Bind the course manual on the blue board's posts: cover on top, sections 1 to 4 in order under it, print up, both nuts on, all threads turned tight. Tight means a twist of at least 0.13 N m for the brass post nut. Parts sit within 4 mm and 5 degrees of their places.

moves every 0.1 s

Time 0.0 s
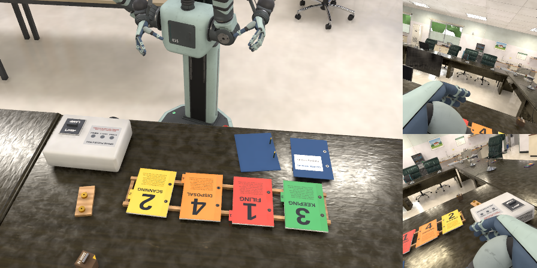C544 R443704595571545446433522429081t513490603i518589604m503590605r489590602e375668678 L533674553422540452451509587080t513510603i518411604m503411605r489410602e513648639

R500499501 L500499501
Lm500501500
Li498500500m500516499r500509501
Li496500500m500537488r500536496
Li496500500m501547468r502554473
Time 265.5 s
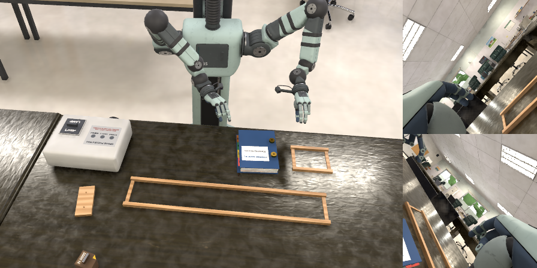C544 R518744523531577444538437433045t513500605i513578606m505537562r492534555e451667574 L592745522501577436499564577065t513499604i520421605m505421605r492466555e608668605

done
